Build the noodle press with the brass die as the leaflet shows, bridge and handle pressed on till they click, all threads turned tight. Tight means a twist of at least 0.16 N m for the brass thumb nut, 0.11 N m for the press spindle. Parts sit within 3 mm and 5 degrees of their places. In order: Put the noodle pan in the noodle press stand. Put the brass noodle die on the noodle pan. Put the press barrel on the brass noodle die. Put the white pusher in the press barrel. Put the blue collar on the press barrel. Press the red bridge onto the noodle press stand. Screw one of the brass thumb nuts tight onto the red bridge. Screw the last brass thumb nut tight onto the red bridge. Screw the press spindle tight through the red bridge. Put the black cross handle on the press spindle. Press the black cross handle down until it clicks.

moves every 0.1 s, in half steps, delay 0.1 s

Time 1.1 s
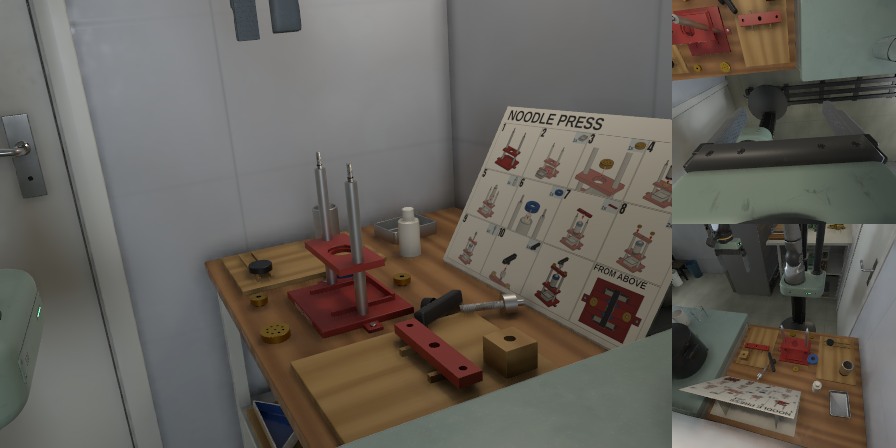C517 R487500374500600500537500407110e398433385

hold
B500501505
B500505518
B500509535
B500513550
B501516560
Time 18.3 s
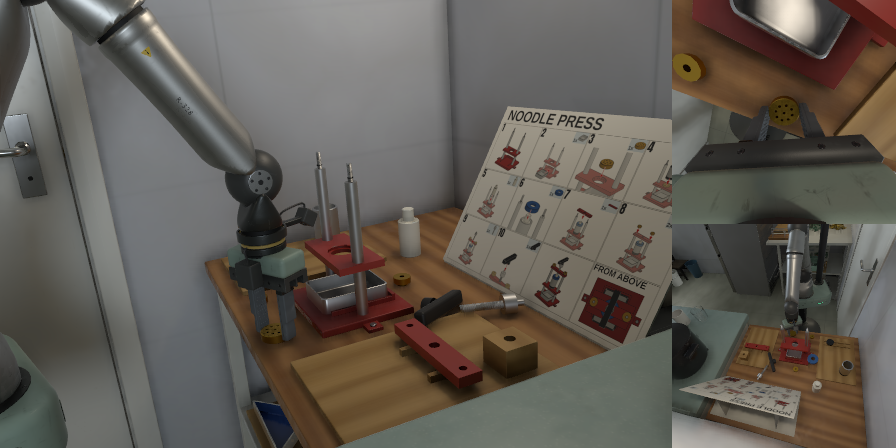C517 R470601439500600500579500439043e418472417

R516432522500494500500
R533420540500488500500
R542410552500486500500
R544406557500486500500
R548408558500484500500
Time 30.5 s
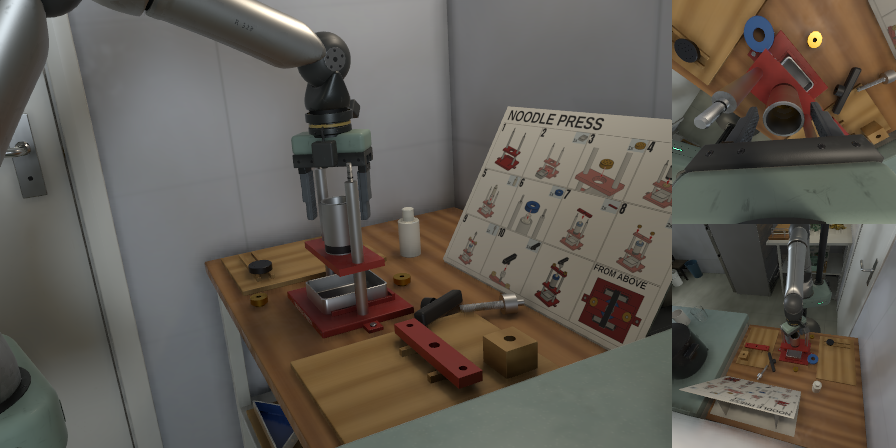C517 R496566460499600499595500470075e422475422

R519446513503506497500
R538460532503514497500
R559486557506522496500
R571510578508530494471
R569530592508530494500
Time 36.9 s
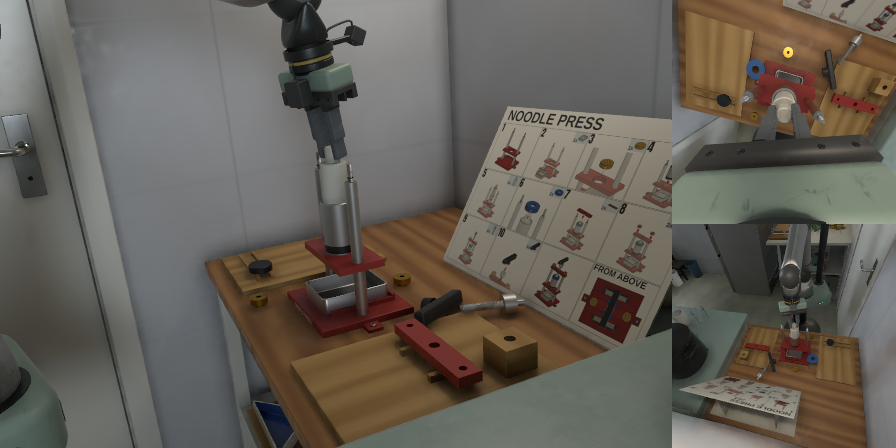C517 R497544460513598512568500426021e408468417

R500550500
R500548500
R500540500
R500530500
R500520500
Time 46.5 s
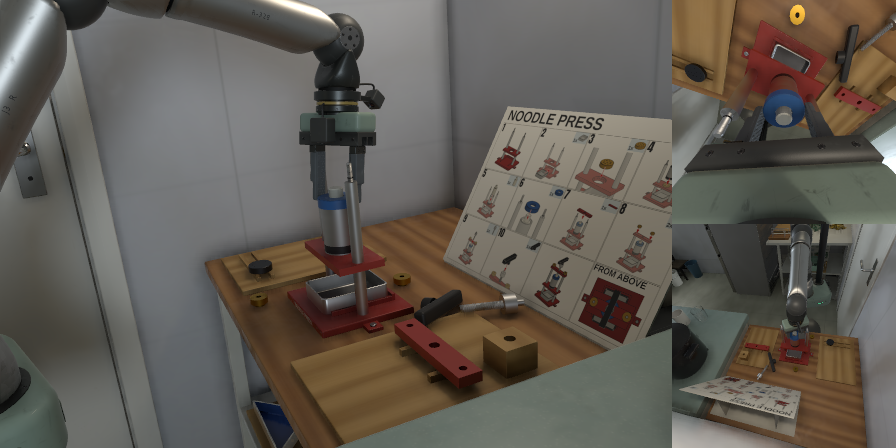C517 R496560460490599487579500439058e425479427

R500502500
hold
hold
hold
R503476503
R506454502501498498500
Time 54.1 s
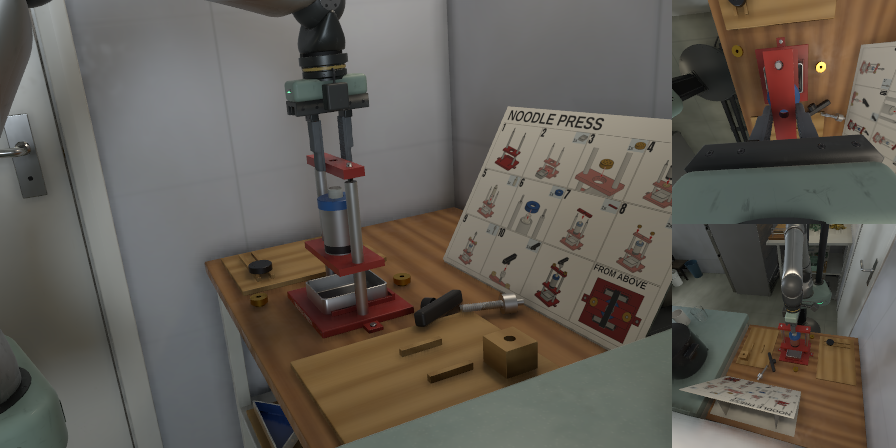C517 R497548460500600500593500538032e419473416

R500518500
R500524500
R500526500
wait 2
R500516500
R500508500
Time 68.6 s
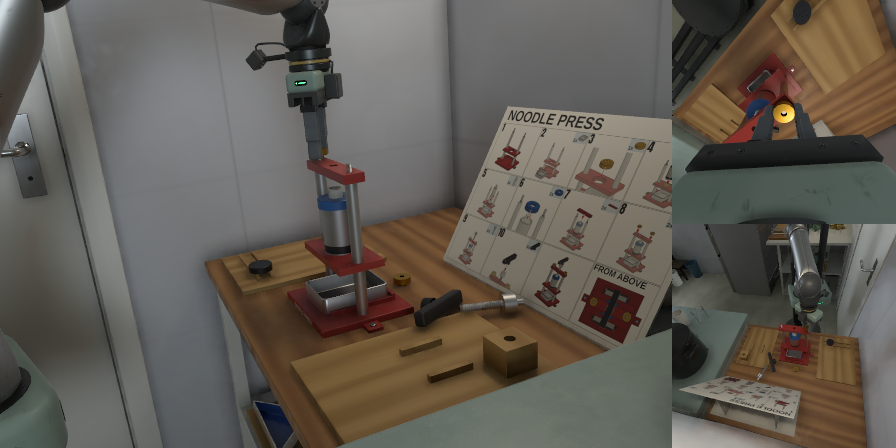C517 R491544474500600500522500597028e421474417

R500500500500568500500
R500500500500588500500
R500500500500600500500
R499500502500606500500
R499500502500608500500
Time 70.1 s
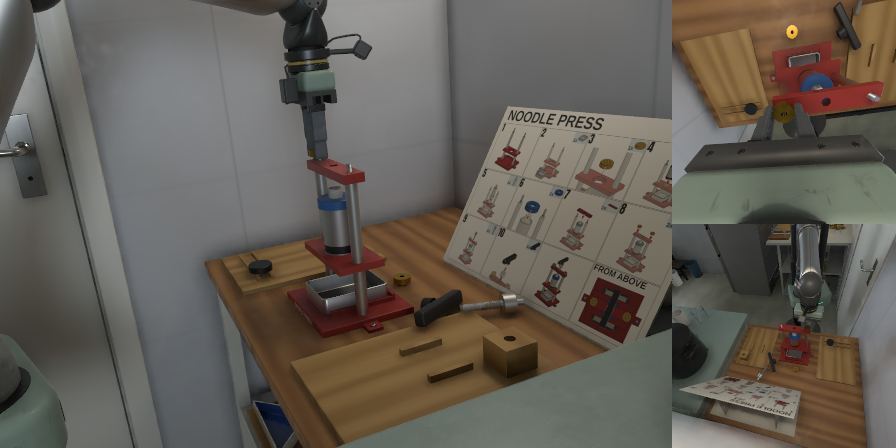C517 R490545474500600500521500402028e414473428

R504500499500606500500
R504500499501606498500
R504500499501608498500
R503500499500608500500
R503500499498608499500
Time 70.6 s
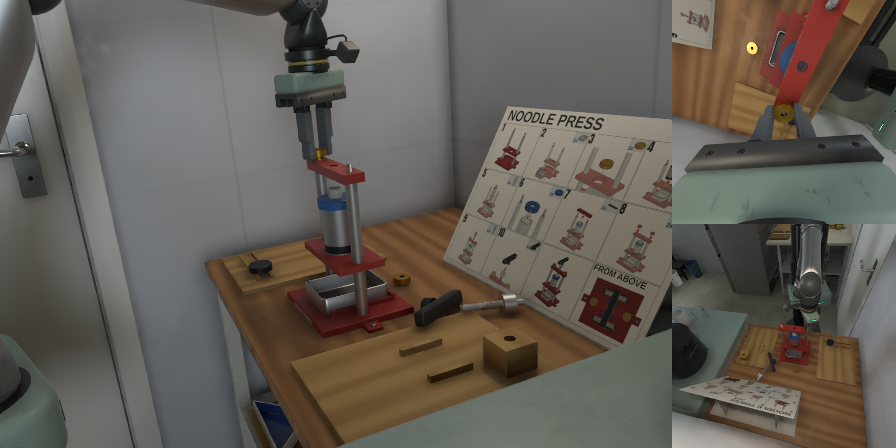C517 R490545475500600500427500432028e412473431

R503500499498604499500
R503500499500594500500
R503500499500576500514
R501500498500544500500
hold
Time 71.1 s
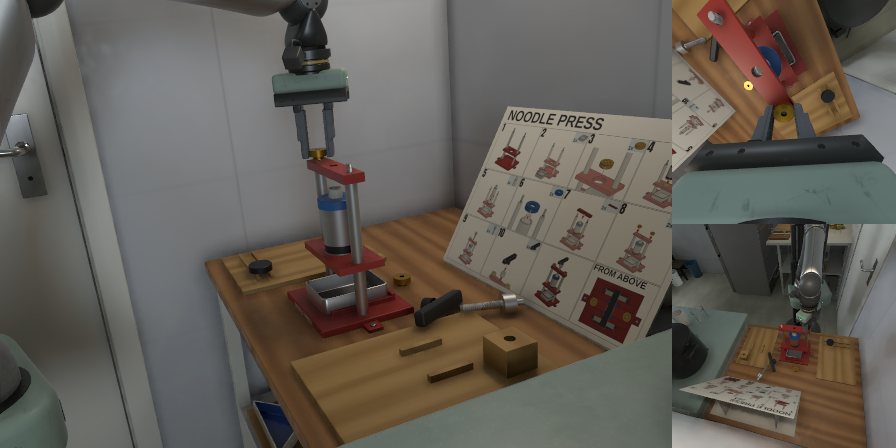C517 R491545475500600501401500517030e410474435

R500500500
R500500500498494499500
R500500500500468500500
R500500500500436500500
R501500498500414500500
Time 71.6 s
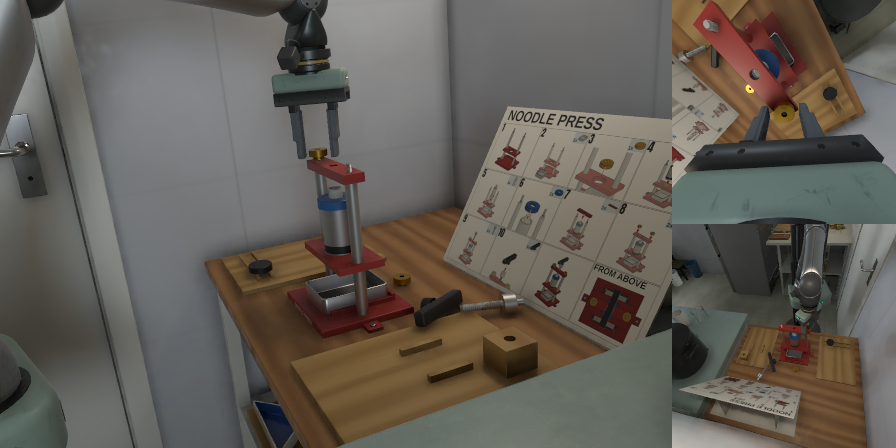C517 R491545475500600500401500512042e410474435

R499500502500400500500
R500500500500394500500
R500500500500392500500
R500500500500392500500
R500502500500394500500
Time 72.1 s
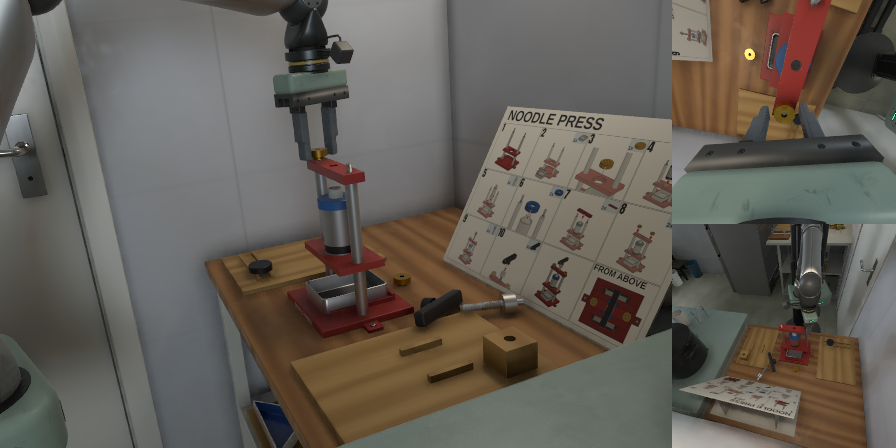C517 R491545474500600500432500427042e412473431

R500500500500394500500
R500500500500394500500
R500500500500394500500
R500500500500392500500
R500500500500392500500
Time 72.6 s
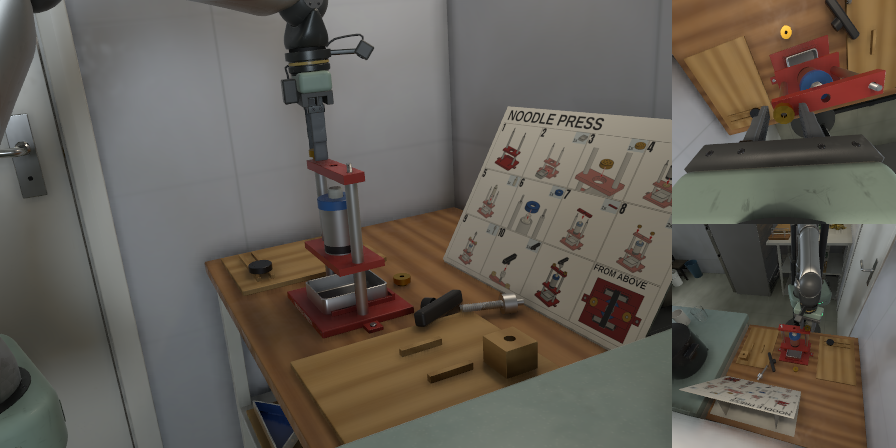C517 R491545475500600500528500404042e414473428

R500500500500394500500
R500500500500394500500
R500500500500394500500
R500500500500392500500
R500500500500392500500e513502481
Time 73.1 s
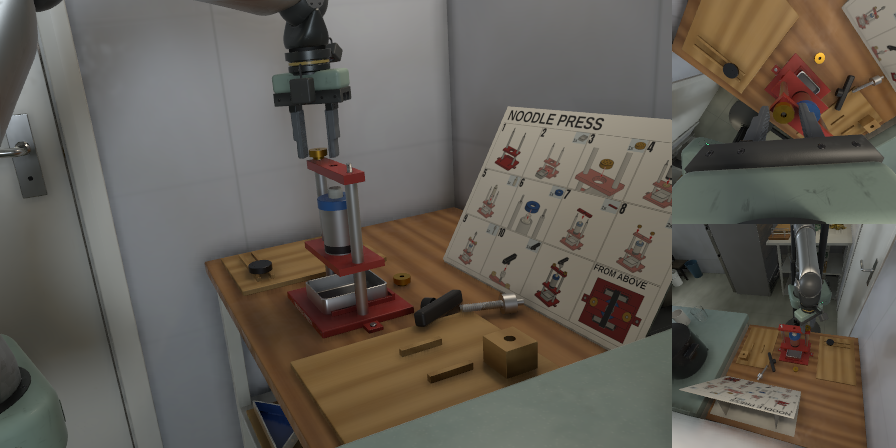C517 R491545475500600500597500474042e417473424

R500500500500394500500
R500500500500394500500
R500500500500394500500
R500500500500396500500
R500500500502406501500
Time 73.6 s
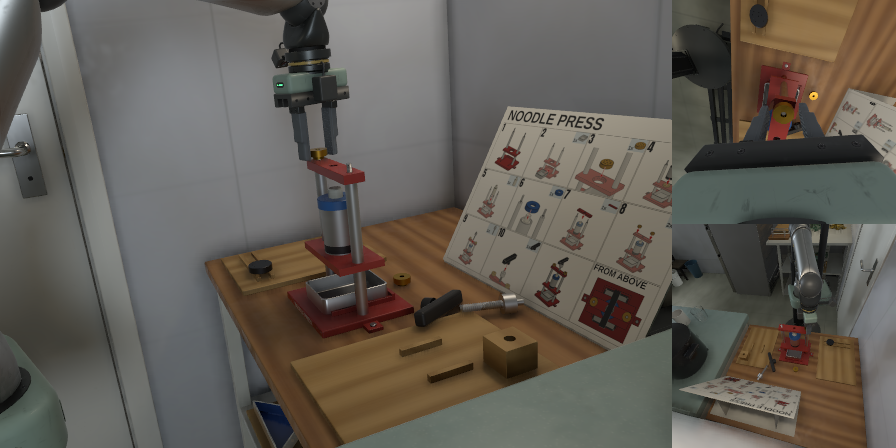C517 R491545474500600500571500570042e420474420

R500500500500424500460
R500500500500458500460
R499500502500486500467
hold
hold
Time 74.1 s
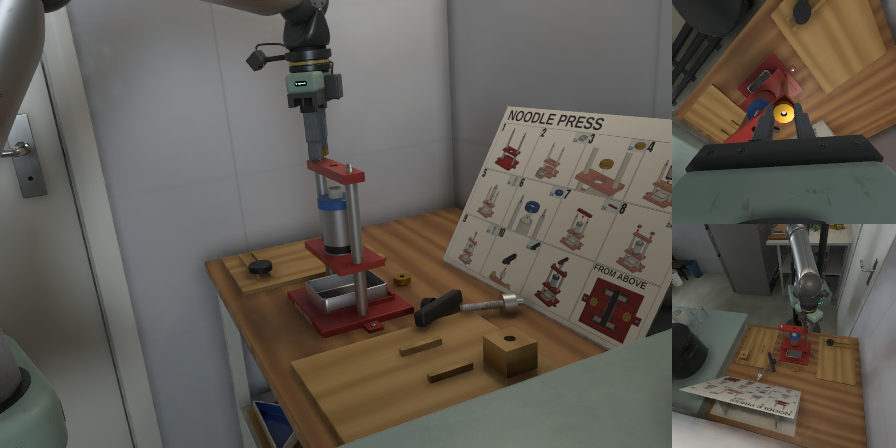C517 R491545474500600500523500597027e422474418

hold
R500500500500532500500
R500500500500566500500
R500500500500588500500
R499500502500600500500
R499500502500606500500
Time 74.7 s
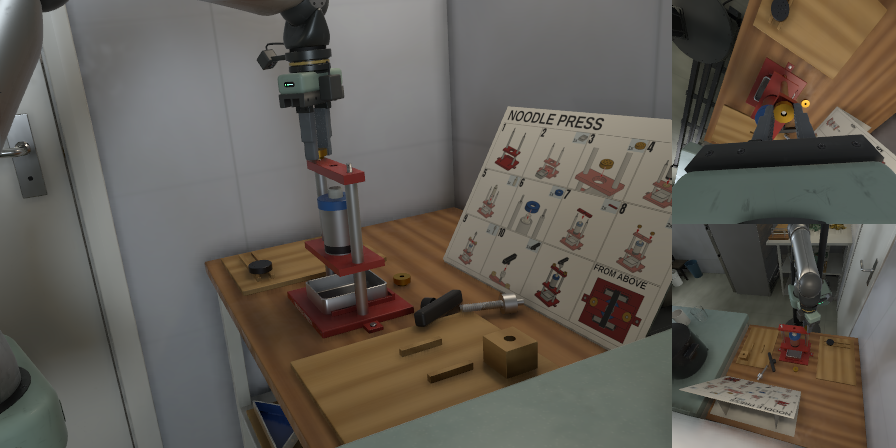C517 R491545474500600500561500579027e420474419

R499500502500606500500
R499500502500606500500
R501500503500608500500
R501500503500608500500
R501500503500606500500
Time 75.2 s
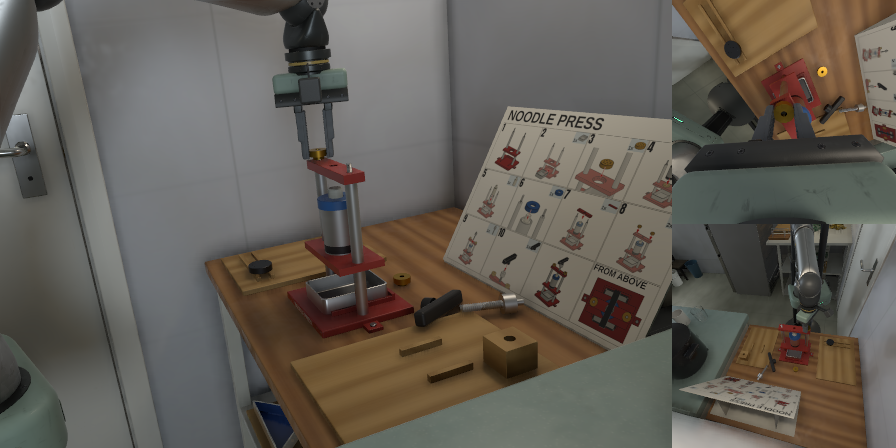C517 R491545474500600500599500488027e417473423

R501500503500606500500
R502502501500606500500
R504502501500608500500
R504502501500608500500
R504502501500606500500
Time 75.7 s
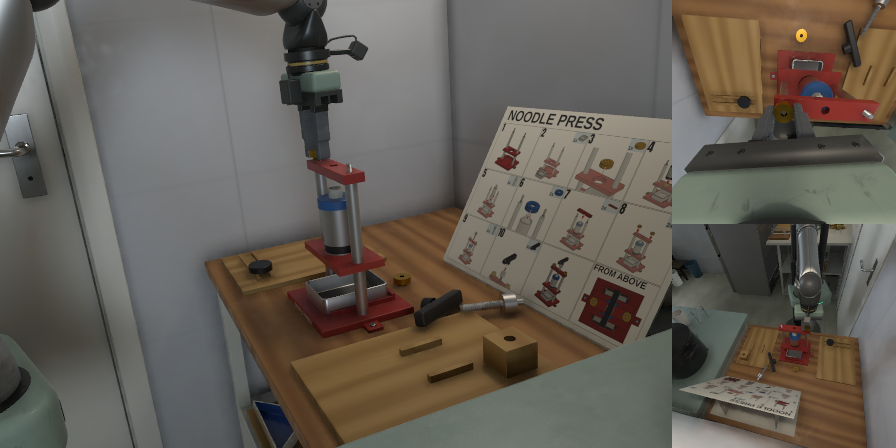C517 R490545474500600500541500409027e415473427

R504502501500606500500
R504502499500606500500
R504502499499606502500
R504502499499608502500
R503502499500608500500
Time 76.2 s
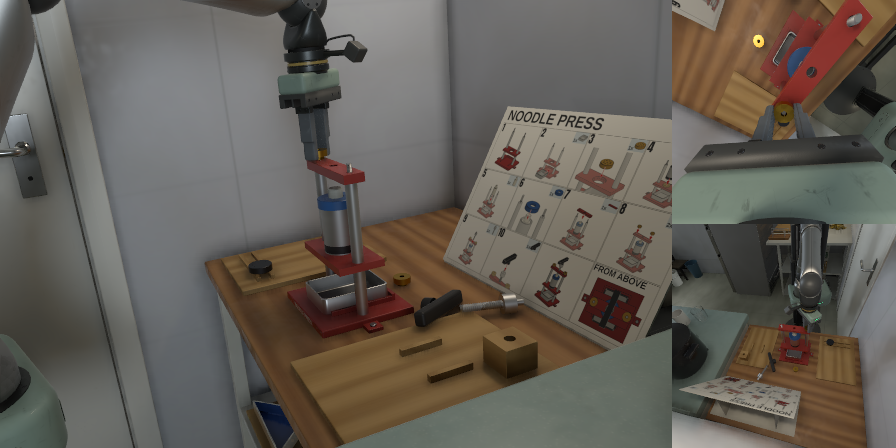C517 R490545475500600500444500417027e413473431

R503502499500606500500
R503502499498606499500
R503502499498608499500
R503502499500606500500
R501502498500592500500
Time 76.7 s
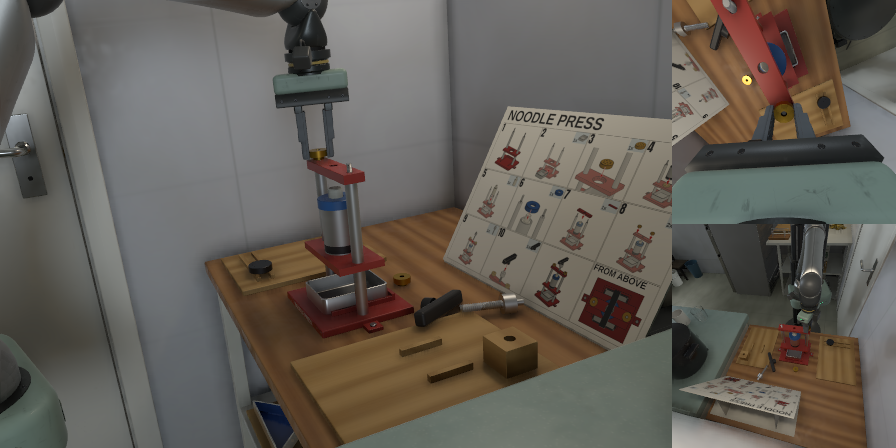C517 R491545475500600500400500506027e410474435

R501502498499574502515
R501502498499544502500
hold
hold
R500500500500494500500
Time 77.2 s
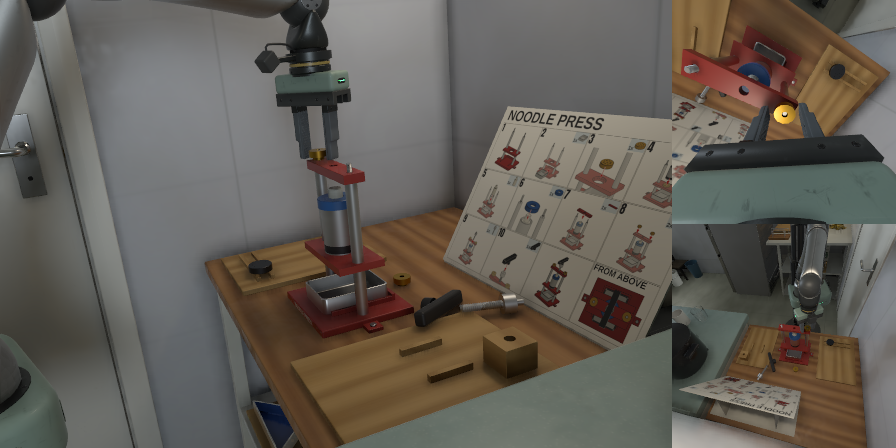C517 R491545475500600500419500558042e409475437

R500500500500466500500
R500500500500432500500
R500498500500406500500
R500498500501392498500
R500500500501386498500
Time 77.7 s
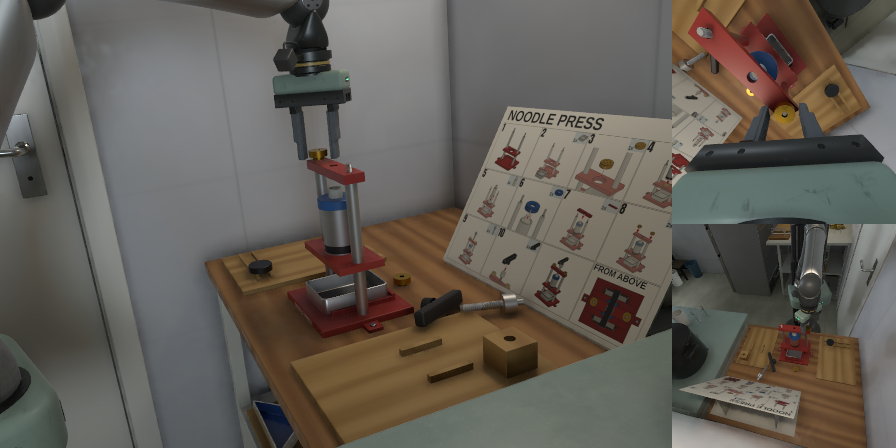C517 R491545475500600500401500515042e410474435

R500500500500386500500
R500500500499386502500
R500500500500384500500
R500500500500386500500
R500500500500386500500
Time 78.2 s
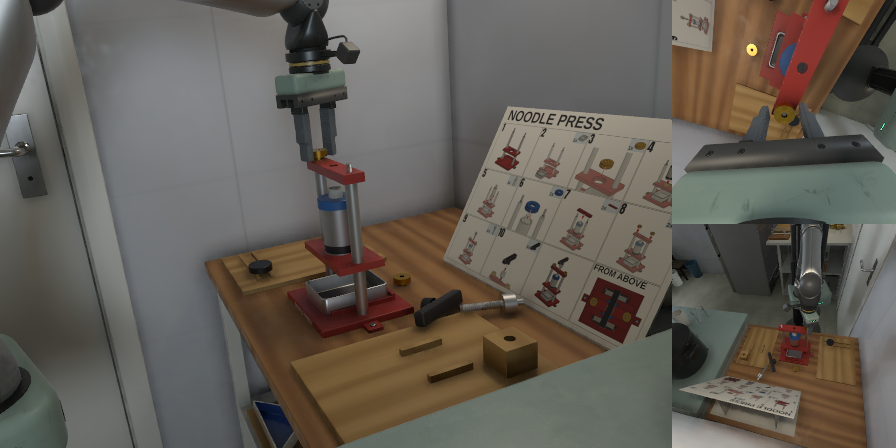C517 R491545475500600500442500418042e412473431

R500500500500386500500
R500500500500386500500
R500500500500384500500
R500500500500384500500
R500500500500386500500
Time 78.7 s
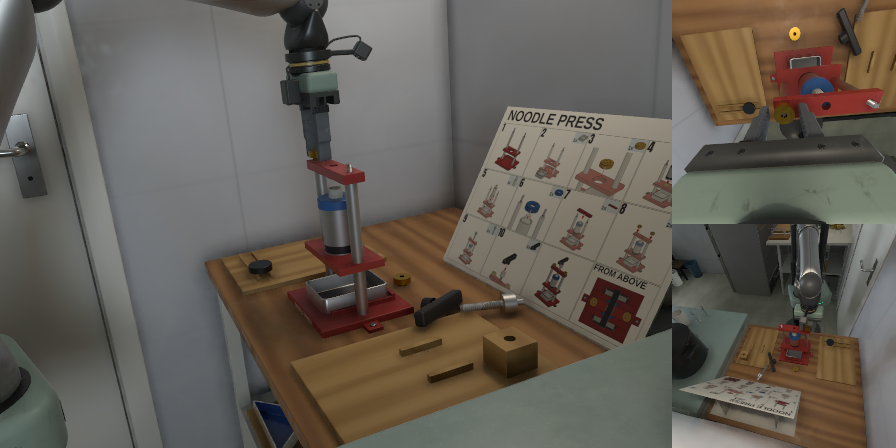C517 R491545475500600500547500412042e415473427

R500500500500386500500e515502480
R500500500500386500500
R501500498500386500500
R500502500500386500500
R500502500500384500500
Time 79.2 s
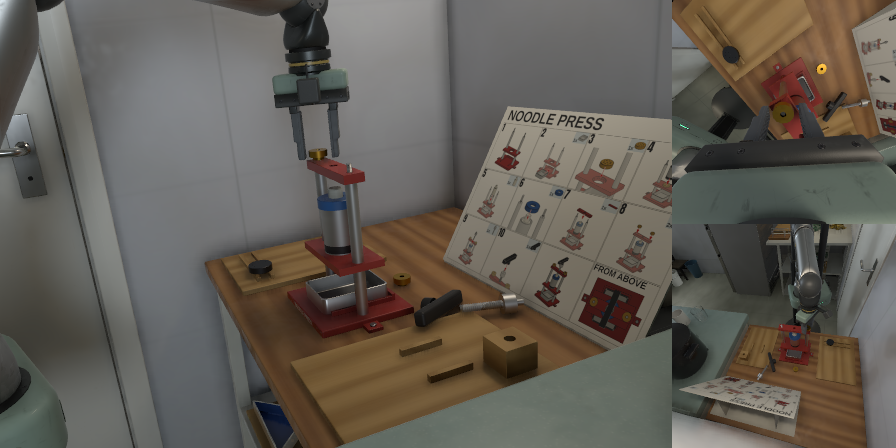C517 R491545474500600500600500502042e418474422

R500500500500384500500
R499500502500386500500
R500500500500386500500
R500500500500388500500
R500500500502400501500
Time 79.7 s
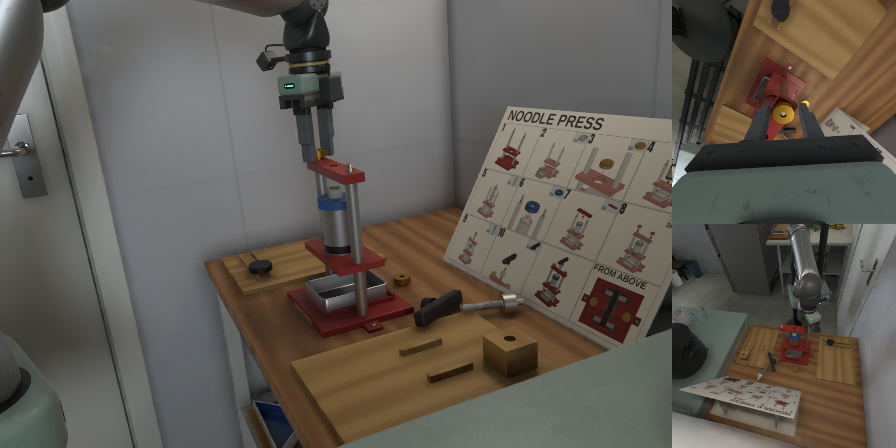C517 R491545475500600500542500591042e421474418

R500500500500418500460
R500500500500454500460
R500500500500486500464
hold
hold
